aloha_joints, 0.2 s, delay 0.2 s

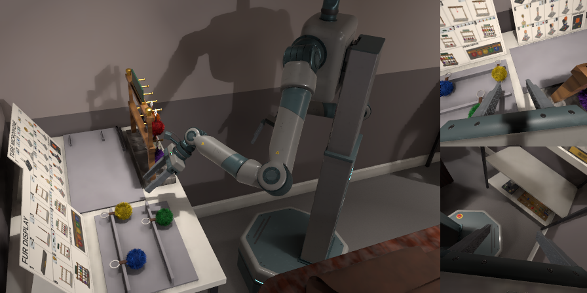R joints -32 10 -14 125 -150 69 -68, 260 -64 742, 24 54 -80, 96 -22 14, 128. L joints -16 46 6 117 7 -72 59, 491 607 888, 54 47 -70, 65 -76 -2, 69. Torso joints 831. Base. Camera -236 1556 1828, 35 -76 -54, -90 -44 5
[-0.279, 0.796, 0.102, 2.036, 0.116, -1.253, 1.031, 0.54, -0.556, 0.168, -0.241, 2.185, -2.623, 1.200, -1.185, 1.00, 0.831, 0.000, 0.000, 0.000]

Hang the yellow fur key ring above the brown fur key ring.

[-0.022, 0.942, 0.092, 1.640, 0.551, -1.301, 0.853, 0.54, -0.557, 0.169, -0.241, 2.188, -2.622, 1.203, -1.184, 1.00, 0.830, 0.000, 0.000, 0.000]
